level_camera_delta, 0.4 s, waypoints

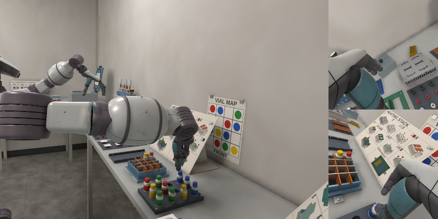R 84 360 849, 0 99 13, 29 -13 95, 13, tips 21 35 153, 23 81 155, 9 55 93. L -505 170 1591, 0 100 0, -84 0 -55, 119, tips 22 14 152, 30 -130 154, 6 -130 154. Base. Camera 458, 1 16 99, 100 -5 0

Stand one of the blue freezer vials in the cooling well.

R506503494500501499500t500500500i500499500m500500500 L500500500500500500500 B500500500
